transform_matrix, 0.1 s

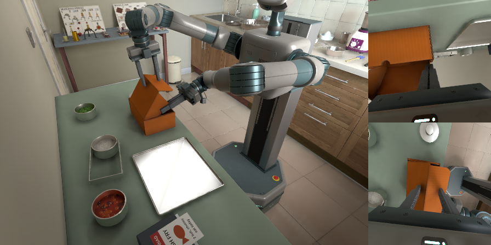R 634 -175 1060, -12 1 -99, -99 8 13, 61. L 644 -57 969, 94 -5 -34, 5 100 -2, 2. Base. Camera 990 654 1477, -44 -67 -60, -84 55 0
right matrix: -0.083 -0.989 -0.125 0.634 -0.997 0.083 0.010 -0.175 0.000 0.125 -0.992 1.060; gripper: 0.061
left matrix: -0.340 0.051 0.939 0.644 0.002 0.999 -0.054 -0.057 -0.940 -0.017 -0.340 0.969; gripper: 0.002
base: 0.000 0.000 0.000

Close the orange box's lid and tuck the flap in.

right matrix: -0.085 -0.989 -0.122 0.650 -0.996 0.084 0.009 -0.177 0.002 0.122 -0.993 1.034
left matrix: -0.345 0.050 0.937 0.644 -0.001 0.999 -0.054 -0.057 -0.939 -0.019 -0.344 0.969; gripper: 0.000
